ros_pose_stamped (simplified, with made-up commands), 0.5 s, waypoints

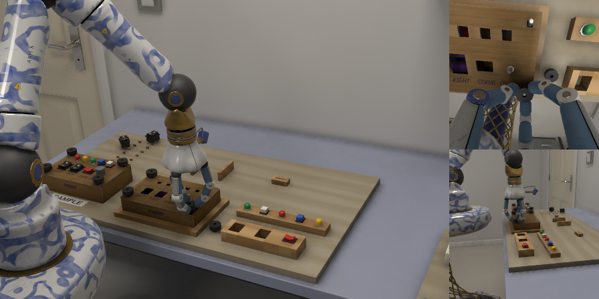R 356 -166 83, 0 0 -100, -43 -90 0, 18, tips 0 -17 146, 17 6 146, -13 10 146. Base. Camera -592 -832 766, 77 46 -44, 48 -87 -7
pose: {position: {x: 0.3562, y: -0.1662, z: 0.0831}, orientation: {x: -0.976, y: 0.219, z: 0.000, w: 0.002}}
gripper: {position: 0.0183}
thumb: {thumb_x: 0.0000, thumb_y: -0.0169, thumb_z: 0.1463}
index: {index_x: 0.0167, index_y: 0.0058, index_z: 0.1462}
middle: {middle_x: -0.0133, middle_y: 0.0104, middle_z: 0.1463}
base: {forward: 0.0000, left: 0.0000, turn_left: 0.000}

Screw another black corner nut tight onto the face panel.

pose: {position: {x: 0.3553, y: -0.1662, z: 0.0830}, orientation: {x: -0.951, y: 0.309, z: -0.001, w: 0.003}}
gripper: {position: 0.0033}
thumb: {thumb_x: 0.0000, thumb_y: -0.0012, thumb_z: 0.1385}
index: {index_x: -0.0100, index_y: 0.0062, index_z: 0.1330}
middle: {middle_x: 0.0009, middle_y: -0.0102, middle_z: 0.1333}
